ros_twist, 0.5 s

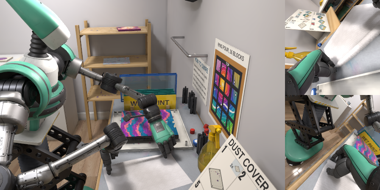R 335 -226 28, 0 1 -100, -33 94 1, 17, tips 15 21 125, 15 63 127, 6 43 74, -10 41 66, -21 39 60. L 559 -165 28, 26 5 -96, -22 98 -1, 0, tips 15 -40 125, 16 -55 127, 6 -43 74, -10 -40 66, -22 -39 60. Base. Camera 443 -943 613, 4 92 -39, 100 -5 -2

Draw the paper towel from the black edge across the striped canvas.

right_twist: {linear: {x: 0.000, y: 0.000, z: 0.000}, angular: {x: 0.00, y: 0.00, z: 0.00}}
right_gripper: {position: 0.006}
right_thumb: {thumb_x: 0.002, thumb_y: 0.008, thumb_z: -0.002}
right_index: {index_x: 0.002, index_y: -0.009, index_z: -0.001}
right_middle: {middle_x: 0.000, middle_y: 0.000, middle_z: 0.000}
right_ring: {ring_x: 0.000, ring_y: 0.000, ring_z: 0.000}
right_little: {little_x: 0.000, little_y: 0.000, little_z: 0.000}
left_twist: {linear: {x: 0.000, y: 0.000, z: 0.000}, angular: {x: 0.00, y: 0.00, z: 0.00}}
left_gripper: {position: 0.000}
left_thumb: {thumb_x: 0.001, thumb_y: -0.019, thumb_z: -0.005}
left_index: {index_x: 0.004, index_y: 0.018, index_z: -0.006}
left_middle: {middle_x: 0.000, middle_y: -0.001, middle_z: -0.005}
left_ring: {ring_x: 0.000, ring_y: 0.000, ring_z: -0.005}
left_little: {little_x: 0.002, little_y: 0.000, little_z: -0.006}
cmd_vel: {linear: {x: 0.000, y: 0.000}, angular: {z: 0.000}}
